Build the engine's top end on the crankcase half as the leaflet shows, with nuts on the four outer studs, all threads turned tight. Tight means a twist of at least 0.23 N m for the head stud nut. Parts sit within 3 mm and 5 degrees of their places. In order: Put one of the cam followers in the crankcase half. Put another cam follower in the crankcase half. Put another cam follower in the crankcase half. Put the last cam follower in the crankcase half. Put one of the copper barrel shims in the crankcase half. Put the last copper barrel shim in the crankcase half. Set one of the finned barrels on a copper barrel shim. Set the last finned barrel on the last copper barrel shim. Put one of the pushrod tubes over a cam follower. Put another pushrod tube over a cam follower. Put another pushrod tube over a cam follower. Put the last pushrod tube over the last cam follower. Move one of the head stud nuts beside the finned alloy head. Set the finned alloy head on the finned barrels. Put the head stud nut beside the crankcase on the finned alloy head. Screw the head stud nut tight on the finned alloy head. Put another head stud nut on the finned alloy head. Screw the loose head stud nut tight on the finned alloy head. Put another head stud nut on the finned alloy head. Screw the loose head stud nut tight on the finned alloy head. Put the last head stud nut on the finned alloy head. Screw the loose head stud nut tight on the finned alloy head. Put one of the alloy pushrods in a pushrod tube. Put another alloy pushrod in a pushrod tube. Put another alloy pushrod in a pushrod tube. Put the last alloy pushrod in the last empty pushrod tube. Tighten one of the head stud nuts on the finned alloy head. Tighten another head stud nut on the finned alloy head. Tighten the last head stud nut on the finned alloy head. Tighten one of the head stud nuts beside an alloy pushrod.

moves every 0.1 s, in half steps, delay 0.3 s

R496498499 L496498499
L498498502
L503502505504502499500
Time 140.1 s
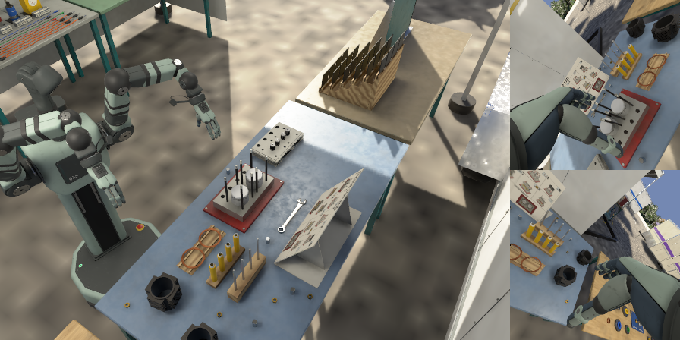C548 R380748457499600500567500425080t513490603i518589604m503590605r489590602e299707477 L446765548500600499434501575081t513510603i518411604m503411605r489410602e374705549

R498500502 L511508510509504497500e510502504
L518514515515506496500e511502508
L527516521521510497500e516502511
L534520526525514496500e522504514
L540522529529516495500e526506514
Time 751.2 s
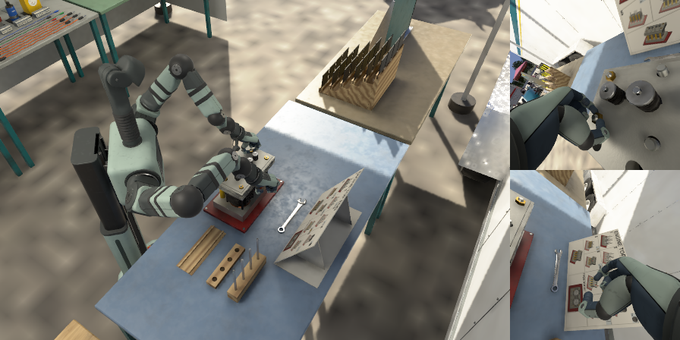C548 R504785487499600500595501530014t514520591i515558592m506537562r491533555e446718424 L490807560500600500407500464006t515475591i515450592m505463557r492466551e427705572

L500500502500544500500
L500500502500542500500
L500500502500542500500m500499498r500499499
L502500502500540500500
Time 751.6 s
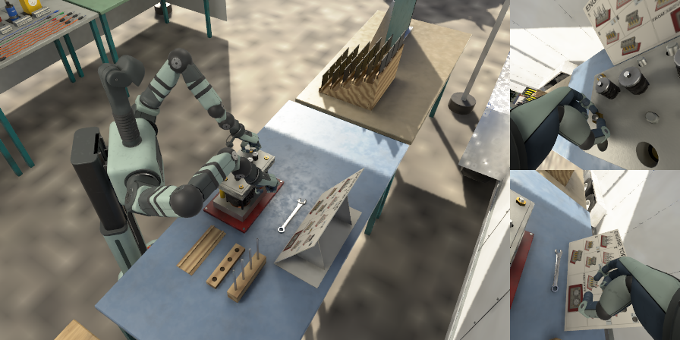C548 R504785487499600500595501530014t514520591i515558592m506537562r491533555e446718424 L490807560500600500400500496006t516475591i515450592m505463555r492466549e425706582

L502498502500524500500
hold
Lr499499499
L502500502500500498500
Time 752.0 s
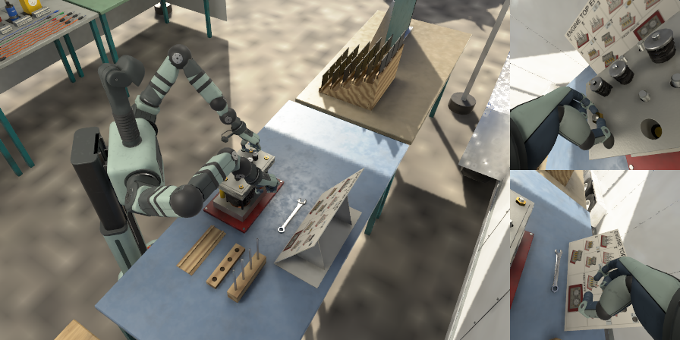C548 R504785487499600500595501530014t514520591i515558592m506537562r491533555e446718424 L490806559500600500403500523006t516475591i515450592m505462553r492465548e423707590

hold
hold
hold
Lt499488494i502512493
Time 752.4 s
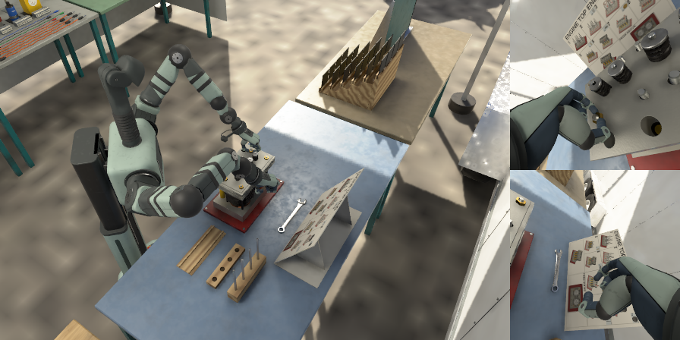C548 R504785487499600500595501530014t514520591i515558592m506537562r491533555e446718424 L490806559500600500403501524006t516475591i515450592m505462553r491464547e423707590

Lt500497499i501503499
Lt500501500i499500500
Li497499500
Lt500501500i499498500
Lt500501500i499498500
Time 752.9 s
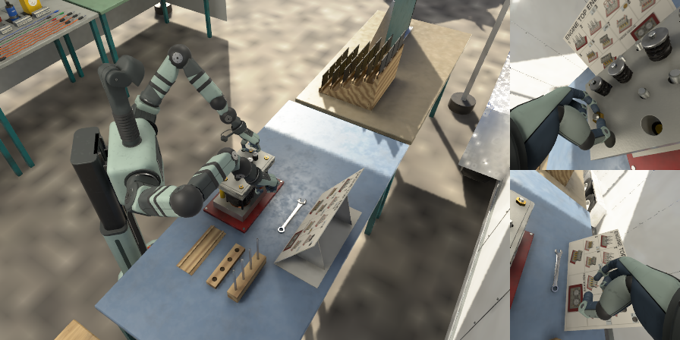C548 R504785487499600500595501530014t514520591i515558592m506537562r491533555e447718424 L490806560501600500403501524007t516476591i518451592m505462553r491464547e423708591

Lt500504500i499496499
Lt499506500i499492499m500501503r500501503
Lt498506500i499494500m500500505r501502505
L496498499t498502499i499496500m500500505r501502505
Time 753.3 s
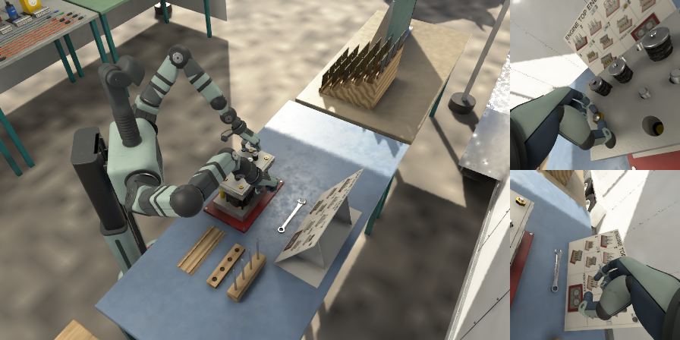C548 R504785487499600500595501530014t514520591i515558592m506537562r491533555e446718424 L490806560501600500403501524011t516478591i515448592m505462553r491464547e423708591

Lt498500499m500500505r500501505
Lt499498500m500500504
Lt500497500m500501504r500500503
hold
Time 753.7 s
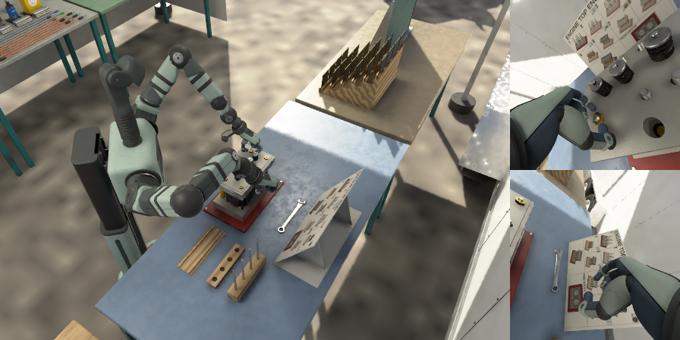C548 R504785487499600500595501530014t514520591i515558592m506537562r491533555e446718424 L490806560501600500403501523018t514483591i514442592m505463558r492467553e423707590

hold
L498500502500462500500t500499500
L496500501500424502500
L496498497500412500500
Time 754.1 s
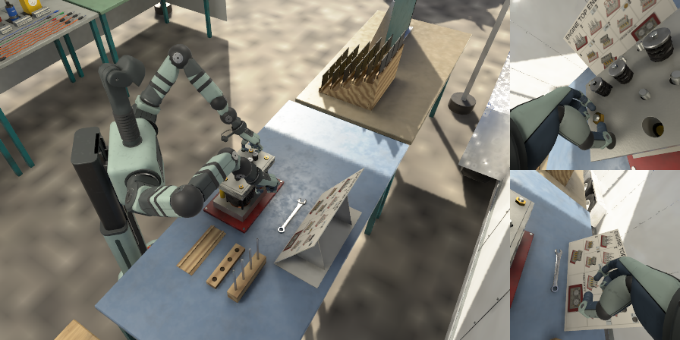C548 R504785487499600500595501530014t514520591i515558592m506537562r491533555e446718424 L490806560501600500403501523015t514480591i514442592m505464562r492467555e423707590

L496498497500410500500
L496500499500408500500
L496500501500414498500t500499500i500502500
L496500501500448498500t501495500i501505500
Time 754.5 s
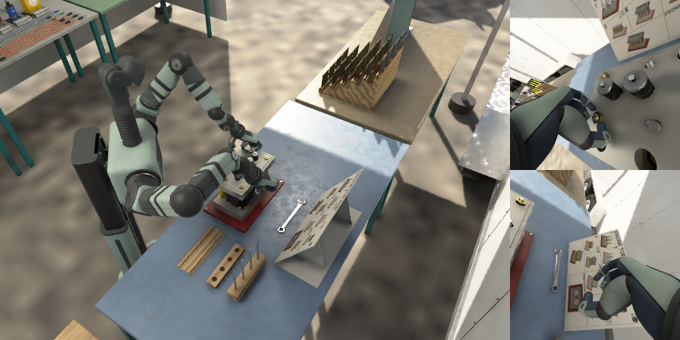C548 R504785487499600500595501530014t514520591i515558592m506537562r491533555e446718424 L490807560499600499407499462014t514480591i514442592m505464562r492467556e427705571

hold
L497498504500498500500i500505500
Lt500498500i500505500
Lt499503500i500505500
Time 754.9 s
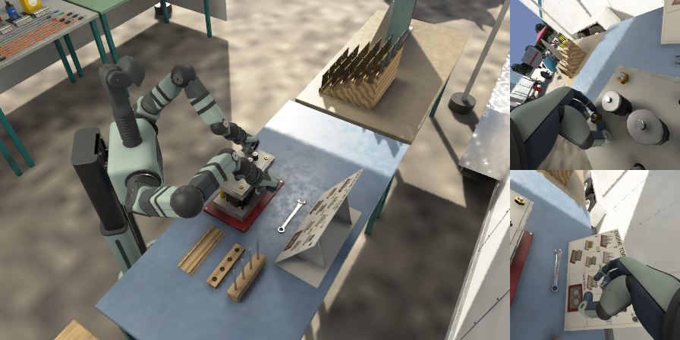C548 R504785487499600500595501530014t514520591i515558592m506537562r491533555e446718424 L490807560500600499430500428009t515476591i515445592m505464562r492467556e430708561

Lt499502499i500501499
Lt500494497i501506497m500500499r500499499
Lt501487494i502511493m500500497r500500497
Lt502483492i503515490
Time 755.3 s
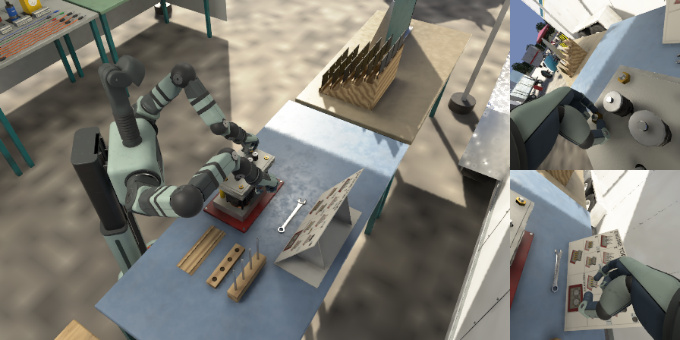C548 R504785487499600500595501530014t514520591i515558592m506537562r491533555e446718424 L490807560500600500430500428008t514477591i515449592m505464562r492467556e430708560

Lm500500497r500500498
Lt502483492i504517490m500500497r500500498
L498500500500506500500r500500498
L500500502500534500500m500500497r500500498
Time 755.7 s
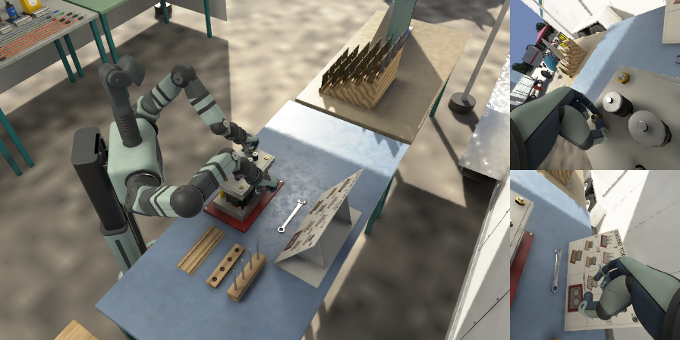C548 R504785487499600500595501530014t514520591i515558592m506537562r491533555e446718424 L490807560500600500430500428006t515475590i516449591m505464559r492466553e430708560

L500500502500566500500i504517489r500500498
L500500502500580500500
L500500502500582500500m500500498r500500498
L500500500500582500500
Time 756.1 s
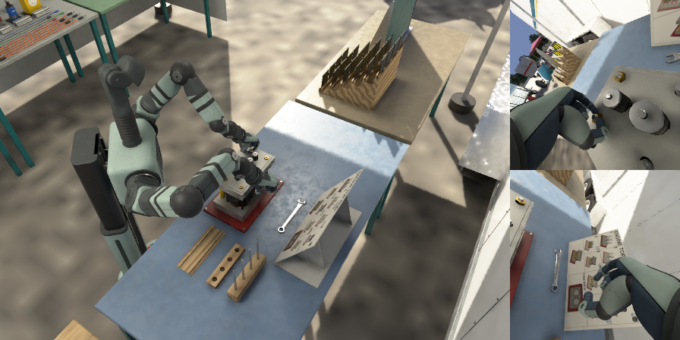C548 R504785486499600501595501530014t514520591i515558592m506537562r491533555e446718424 L490807560500600500414500449006t516475591i515450592m505464556r492466550e428706566

L500500500500582500500e487518599
L500502502500582500500m500499499r500499499
L499502506500582500500t498482490i504517489
L500500510500582498500i503515491m500499499
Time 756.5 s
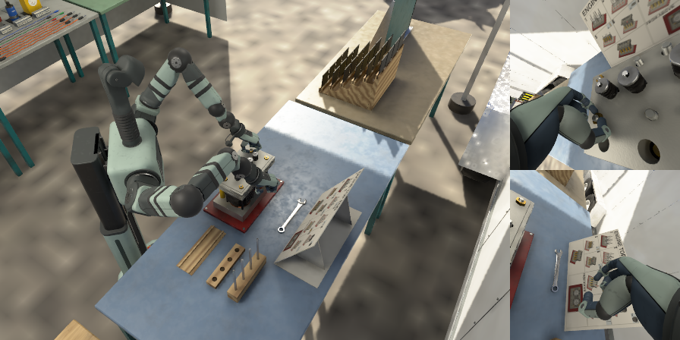C548 R504785487499600500595501530014t514520591i515558592m506537562r491533555e446718424 L490806559500600499400500509004t518474591i515451591m505464554r492466549e424706586

L502500511500576498500
L502500512500546500500t496486492i503513492r500499499
L502500511502516500500t495488493i502511493
Lt493492495i502510494
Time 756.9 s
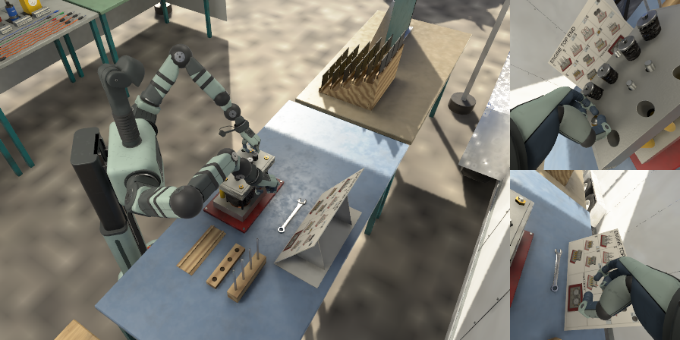C548 R504785486499600500595501530014t514520591i515558592m506537562r491533555e446718424 L490806558501600499424501565000t521471590i516454591m505462553r492465548e423712598

Lt493494496i502508495r500499499
L499502508t494496497i501507496r500499500
Lt494499499i500503498m500500502r500500502
L497502508t494506501i499495500m500501506r500501504
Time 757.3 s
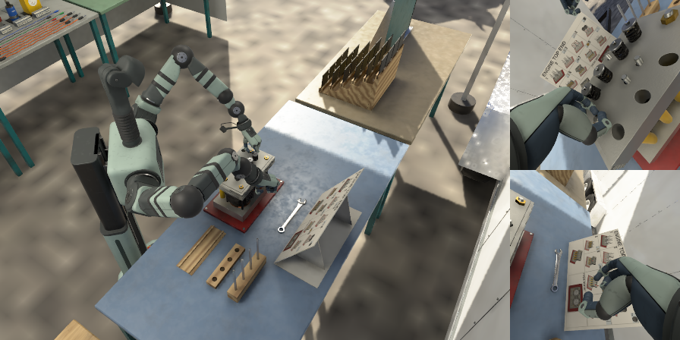C548 R504785486499600500595501530014t514520591i515558592m506537562r491533555e446718424 L490806558500600499428501569000t524469589i516453591m505462553r492464547e424713599

Lt493510502i499489500m500500506r500502507
Lt491510502i498488501m500500504r500502506
Lt490512503i499489501m500500502
Lt490509501i499492500m500501504r500500502
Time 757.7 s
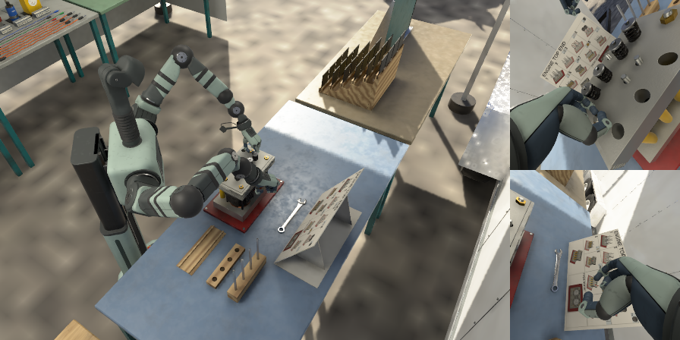C548 R504785487499600500595501530014t514520591i515558592m506537562r491533555e446718424 L490806559501600499428501569002t524471589i515450591m505463557r492465551e424713599

Lt496503500i500498500
Lt499499499i500501500
Lt501493499i501506499m500499500
Lt502489497i502510497m500500498r500500498
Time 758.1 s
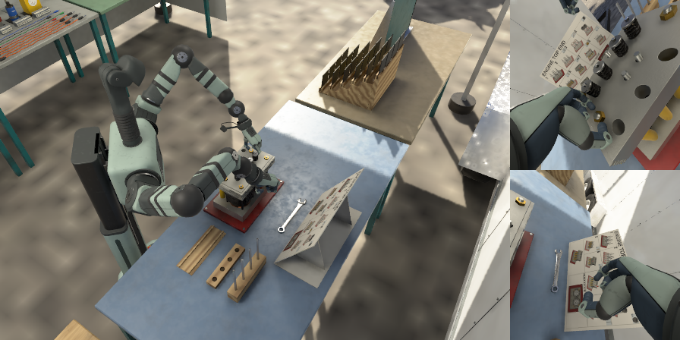C548 R504785487499600500595501530014t514520591i515558592m506537562r491533555e446718424 L491807560501600500428501570019t513483591i514439591m505464562r492466555e424713599

Lt502487496i502512495m500500497
Lt500502500i499497501m500500501r500500501
L500498498498494500500t500504501
L500498498500464500500t500505501i499492503
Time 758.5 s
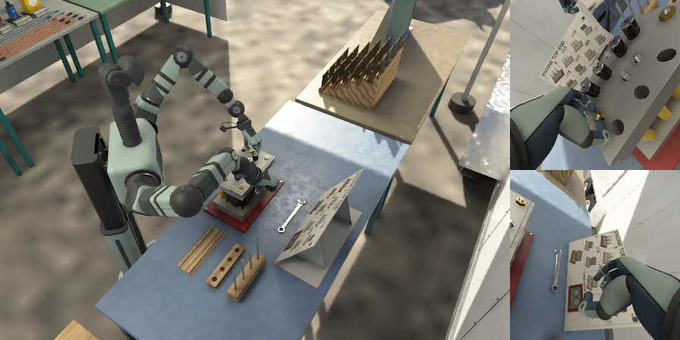C548 R504785487499600500595501530014t514520591i515558592m506537562r491533555e446718424 L490807560500600500428500570008t514476590i516448589m505464560r492466554e424713599

L498500500500430500500t500504501i500497501
L496500499500416500500t500501500
L496498499500414500500t500499500
L496500499500414500500i499500500
